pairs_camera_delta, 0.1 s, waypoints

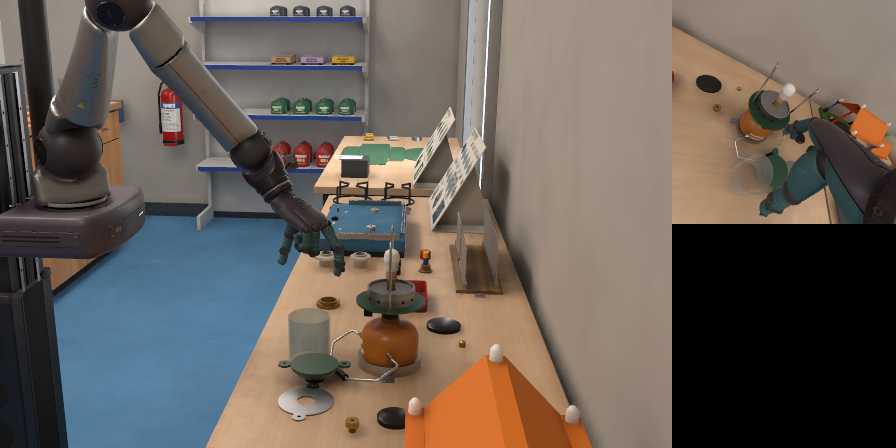R -47 73 1387, 0 96 26, 90 12 -42, 96, tips 15 -12 123, 24 106 124, 6 107 125, -10 40 66, -22 39 60. Base. Camera 632, 0 -96 -27

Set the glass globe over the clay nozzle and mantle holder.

position x=-1 y=+42 z=+10 thumb thumb_x=+0 thumb_y=+0 thumb_z=+0 index index_x=+0 index_y=+0 index_z=+0 middle middle_x=+0 middle_y=+0 middle_z=+1 ring ring_x=+0 ring_y=+0 ring_z=+0 little little_x=+1 little_y=+0 little_z=+0 | base forward=+0 left=+0 turn_left=+0.0
